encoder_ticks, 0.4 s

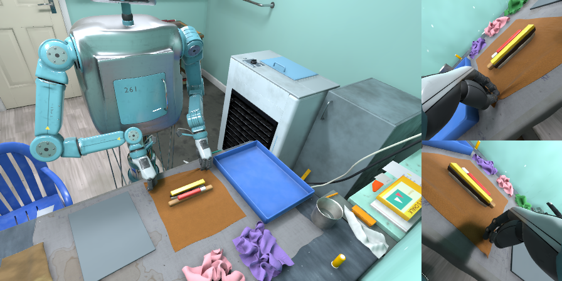R joints 25 27 -83 116 -15 -87 84, 304 -61 13, 4 0 -100, 100 0 4, 0, tips 16 57 117, 24 44 121, 4 50 123. L joints -20 21 -22 124 -13 -60 35, 311 188 14, 4 0 -100, -100 0 -4, 0, tips 15 -47 121, 24 -53 124, 4 -53 124. Torso joints 387. Base. Camera 945 -253 814, -62 46 -64, 53 84 9
2333,2353,1106,3362,1879,1058,3005,0,16,57,117,24,44,121,4,50,123,1821,2287,1793,3462,1904,1364,2446,0,15,-47,121,24,-53,124,4,-53,124,387,0,0,2048

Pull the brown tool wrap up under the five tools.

2334,2353,1107,3371,1875,1050,3002,0,16,36,123,22,59,124,5,61,124,1822,2288,1793,3460,1905,1365,2446,0,19,-69,109,20,-35,115,5,-44,120,387,0,0,2048
